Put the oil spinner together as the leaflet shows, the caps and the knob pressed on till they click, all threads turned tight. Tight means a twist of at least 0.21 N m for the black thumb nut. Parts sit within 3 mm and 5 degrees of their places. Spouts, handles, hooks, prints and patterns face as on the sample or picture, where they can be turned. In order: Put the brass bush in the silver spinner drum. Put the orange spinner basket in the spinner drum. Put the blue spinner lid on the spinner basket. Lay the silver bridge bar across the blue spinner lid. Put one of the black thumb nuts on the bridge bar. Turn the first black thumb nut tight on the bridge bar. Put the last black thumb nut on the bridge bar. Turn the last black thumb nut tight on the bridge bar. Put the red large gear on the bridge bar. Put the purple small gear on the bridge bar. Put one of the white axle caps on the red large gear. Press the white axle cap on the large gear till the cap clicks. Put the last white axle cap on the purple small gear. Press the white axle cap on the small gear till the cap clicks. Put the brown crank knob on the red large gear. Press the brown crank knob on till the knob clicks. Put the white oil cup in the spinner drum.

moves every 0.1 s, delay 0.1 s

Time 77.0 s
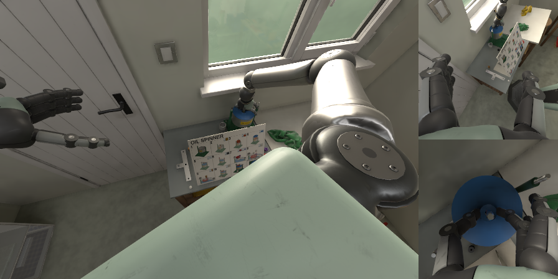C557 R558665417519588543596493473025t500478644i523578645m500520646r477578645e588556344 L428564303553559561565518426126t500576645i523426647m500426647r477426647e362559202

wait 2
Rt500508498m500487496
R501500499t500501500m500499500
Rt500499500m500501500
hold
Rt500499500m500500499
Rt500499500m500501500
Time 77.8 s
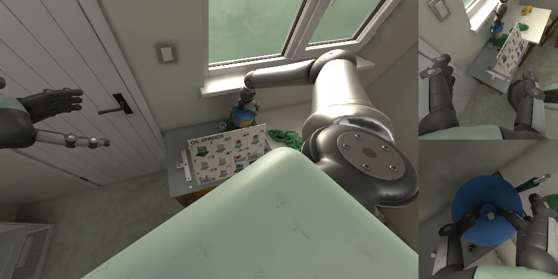C557 R559665417519588543596492474028t500476645i523578645m500522646r477578645e588556343 L428564303553559561565518426126t500576645i523426647m500426647r477426647e362559201

Rt500495500i500503499m500505500r500503499
Rt500490500i500513493m500509500r500512494
Rt500487500i500514492m500511500r500514492
Rt500487500i500517489m500512500r500516490
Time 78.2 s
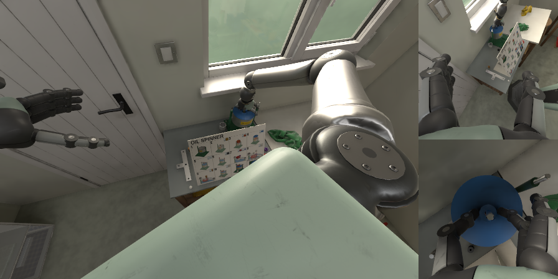C557 R559665417519588543596492474036t500472645i523582643m500526646r477581643e588556343 L428564303553559561565518426126t500576645i523426647m500426647r477426647e362559201

Rt500488500i500512491m500512500r500514490
Rt500488500i500509493m500512500r500511492
Rt500488500i500504496m500512500
Rt500488500m500511500
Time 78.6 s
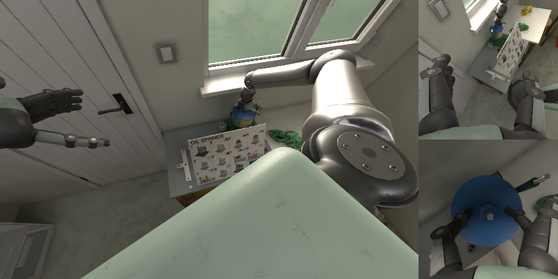C557 R559665417519588543596492474064t500459645i523598633m500540646r477599632e588556343 L428564303553559561565518426126t500576645i523426647m500426647r477426647e362559201

Rt500490500i500504496r500502499
Rt500492500i500502498
Rt500494500
hold
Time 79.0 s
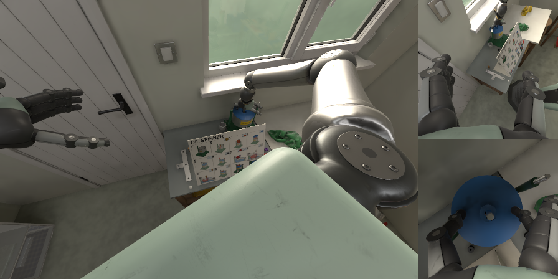C557 R559665417519588543596492474086t500447645i523598633m500550646r477603629e588556343 L428564303553559561565518426126t500576645i523426647m500426647r477426647e362559201

Ri500502498
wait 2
Rt500500499
hold
R500498499t500501499
R500493499500501501500t500502500
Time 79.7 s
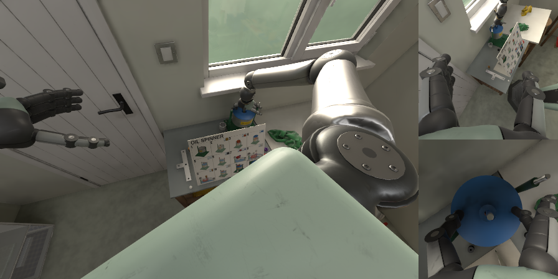C557 R559665417519588543596492474089t500444644i523596635m500551646r477603629e588556343 L428564303553559561565518426126t500576645i523426647m500426647r477426647e362559201

R499482499499504502500i500504497
R492479496499510505500t500502501
R477486490498518509500i500504496
R463495482497526511500i500504496
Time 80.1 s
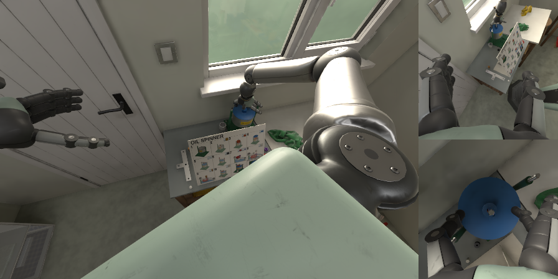C557 R556659416518590540593498463087t500446645i523598633m500551646r477603629e589554343 L428564303553559561565518426126t500576645i523426647m500426647r477426647e362559201

R453502475496531512500i500504496
R448504468496534512500i500502498
R448502465496535511500e468507511
R449501463496536511500e468505510
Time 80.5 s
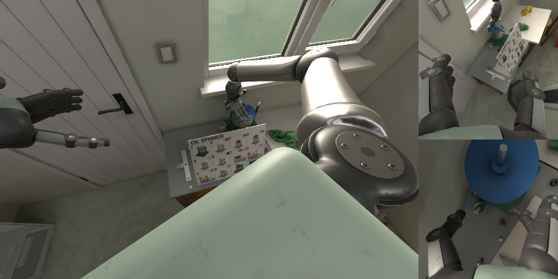C557 R536660405516595526566509425087t500447645i523597634m500551646r477603629e579557347 L428564303553559561565518426126t500576645i523426647m500426647r477426647e362559201

R451500463496537509500
R450500464495537507500
R448500464494537507500e458501508
R449500464494537505500e457490506
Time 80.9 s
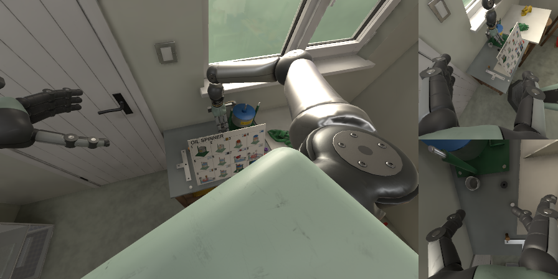C557 R514661389514598511516509402087t500447645i523596635m500551646r477603629e565560351 L428564303553559561565518426126t500576645i523426647m500426647r477426647e362559201

R449499464495537504500e455489505
R450500463494537502500e455491501
R450500463494538501500e452494500
R450499464494538499500e454499496
